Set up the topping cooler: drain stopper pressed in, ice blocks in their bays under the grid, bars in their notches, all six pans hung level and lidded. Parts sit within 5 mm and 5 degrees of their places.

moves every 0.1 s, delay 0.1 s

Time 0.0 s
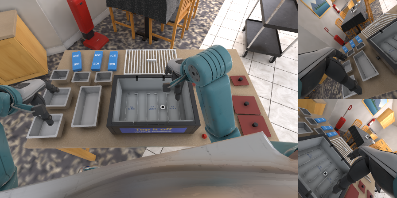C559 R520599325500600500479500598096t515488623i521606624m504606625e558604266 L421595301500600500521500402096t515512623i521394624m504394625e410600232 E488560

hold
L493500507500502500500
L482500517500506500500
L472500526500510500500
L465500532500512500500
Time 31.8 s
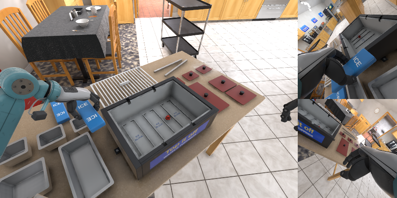C546 R613590312500600501467499594020t515529624i524564625m506564625e624566223 L446599330502600502424503435049t515485624i521422625m504421625e395591267 E516546

L552492493500503500500e524506527
L552494493500503500500e529506526
L551500492500504499500e530508521
L548507493500505499500e530509514
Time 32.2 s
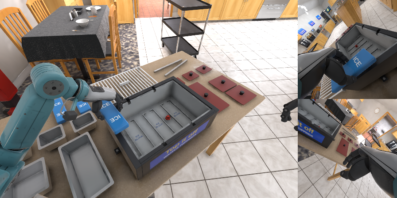C546 R613590312500600501467499594020t515529624i524564625m506564625e624566223 L469597327502600502421503439049t515485624i521422625m504421625e407594278 E516546

L540517494
L531527496
L520536497
L511539498
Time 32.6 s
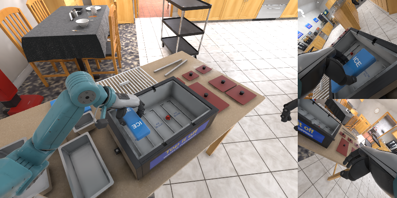C546 R613590312500600501467499594020t515529624i524564625m506564625e624566223 L484604325502600501419503442049t515485624i521422625m504421625e414597278 E516546

L504536499
L501529499
L500516500
L500505500
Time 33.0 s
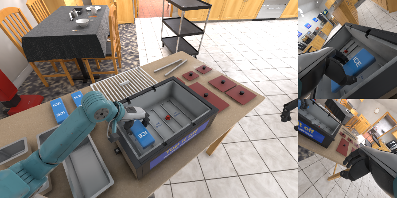C546 R613590312500600501467498594020t515529624i524564625m506564625e624566222 L487619324503600501419503442049t515485624i521422625m504421625e414601270 E516546

hold
L499500500
hold
hold
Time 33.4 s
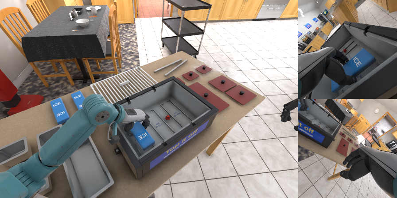C546 R613590312500600501467498594020t515529624i524564625m506564625e624566222 L487621324503600502419503442049t515485624i521422625m504421625e414601270 E516546

hold
L500507500
L500514500
L500516500
L500514500
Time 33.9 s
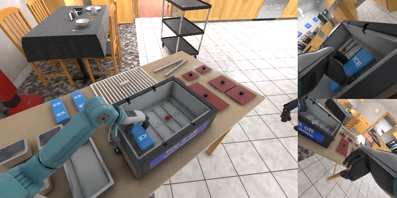C546 R613590312500600501467498594020t515529624i524564625m506564625e624566222 L487625324503600502419503442049t515485624i521422625m504421625e413602268 E516546

L500511500
L500507500
L500506500
L500506500t503466491i500522496
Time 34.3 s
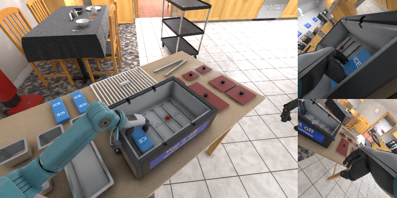C546 R613590312500600501467498594020t515529624i524564625m506564625e624566222 L487629324503600502419503442049t515485624i521422625m504421625e413602266 E516546

L500505500
L500504500
L500503500
hold
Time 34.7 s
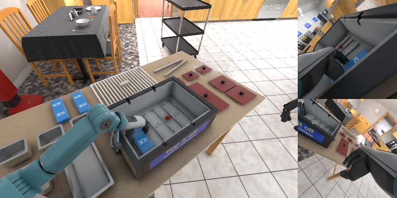C546 R613590312500600502467498594020t515529624i524564625m506564625e624566223 L487631325503600502419503442049t515485624i521422626m504421625e413602266 E516546

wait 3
Lt502482498i499511499m500507499
Lt501500500i500501500m500501500
Lt500501500i500499500m500499500
Lt500501500i500498500m500498500
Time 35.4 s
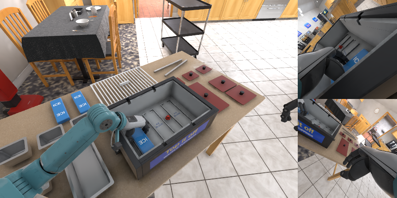C546 R613590312500600501467498594020t515529624i524564625m506564625e624566223 L487631325503600502419503442052t515487625i521421626m504421625e413603266 E516546

Lt500501500i500498500m500497500
Lt500501500i500497500m500496501
L500501500t500504500i500496500m500496501
Lt500503500i500497500m500498500
